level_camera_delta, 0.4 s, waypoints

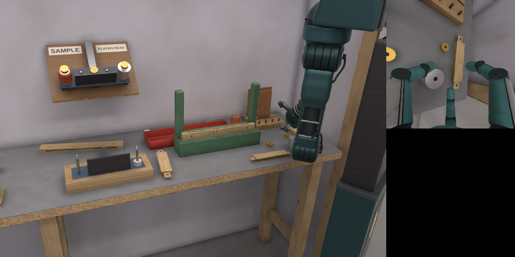R 493 647 1427, 28 72 63, 94 -35 -2, 71, tips 0 -44 152, 38 22 152, -38 22 152. Base. Camera 745, 1 42 91, 100 -2 0

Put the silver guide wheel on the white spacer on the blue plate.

R499536493500501500501i500500500m499500500 B500500500
